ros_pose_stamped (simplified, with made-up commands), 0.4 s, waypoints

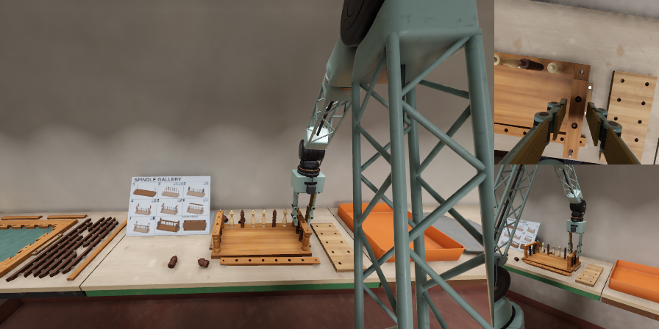R 575 -294 971, 0 0 -100, -33 -94 0, 42. Base. Head -21 20. Camera 67 177 1482, 88 -34 -34, -36 -93 0
pose: {position: {x: 0.5750, y: -0.2938, z: 0.9709}, orientation: {x: -0.986, y: 0.168, z: 0.003, w: 0.002}}
gripper: {position: 0.0423}
base: {forward: 0.0000, left: 0.0000, turn_left: 0.000}
head: {pan: -0.366, tilt: 0.349}

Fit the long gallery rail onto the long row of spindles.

pose: {position: {x: 0.5704, y: -0.2774, z: 1.0046}, orientation: {x: -0.986, y: 0.168, z: 0.000, w: 0.001}}
gripper: {position: 0.0810}
